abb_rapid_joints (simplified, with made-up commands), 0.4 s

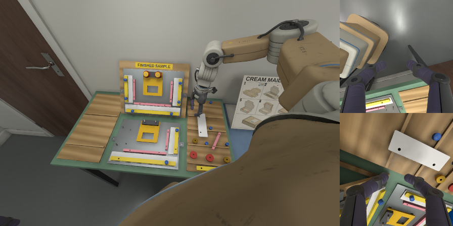R joints 88 62 -109 99 -65 -2 -35, 356 -406 85, 3 8 -100, -95 32 0, 29, tips 0 -23 147, 0 22 147. L joints 105 48 -117 129 -72 -2 22, 295 300 150, 0 1 -100, 83 55 0, 37, tips 0 27 146, 0 -27 146. Torso joints 586. Base. Head -36 52. Camera 78 -45 628, 50 -36 -79, -59 -81 0
T_ROB_R: MoveAbsJ [88.2,61.6,-109.2,99.0,-65.2,-1.6,-34.8], v10, fine, tool0;
T_ROB_R: g_MoveTo 28.7;
T_ROB_R: Set_thumb [0.0,-22.9,146.6];
T_ROB_R: Set_index [0.0,22.5,147.0];
T_ROB_L: MoveAbsJ [105.1,47.7,-117.0,129.1,-71.8,-2.4,22.4], v10, fine, tool0;
T_ROB_L: g_MoveTo 37.1;
T_ROB_L: Set_thumb [0.0,27.0,146.1];
T_ROB_L: Set_index [0.0,-26.7,146.3];
Set_torso [585.6];
Set_base [0.0,0.0,0.0];
Set_head [-35.9,52.0];

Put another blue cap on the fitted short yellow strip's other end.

T_ROB_R: MoveAbsJ [84.7,69.4,-106.2,91.3,-60.9,-0.7,-14.3], v200, fine, tool0;
T_ROB_R: g_MoveTo 28.9;
T_ROB_R: Set_index [0.0,22.6,146.9];
T_ROB_L: MoveAbsJ [104.2,47.5,-117.3,128.6,-71.3,-3.2,22.1], v10, fine, tool0;
T_ROB_L: g_MoveTo 37.4;
T_ROB_L: Set_thumb [0.0,26.8,146.1];
Set_torso [590.4];
